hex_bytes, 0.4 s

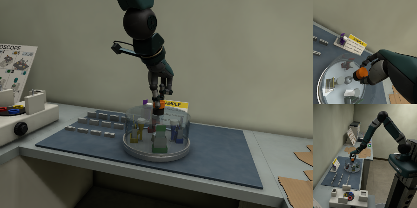R 19 164 636, 0 100 0, 62 0 78, 12, tips 3 28 125, 25 65 126, 6 44 70. Base. Camera 313, 2 26 97, 100 -7 0

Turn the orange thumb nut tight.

800800800800800800FCF8438057F27BC7FF803800800800800800800
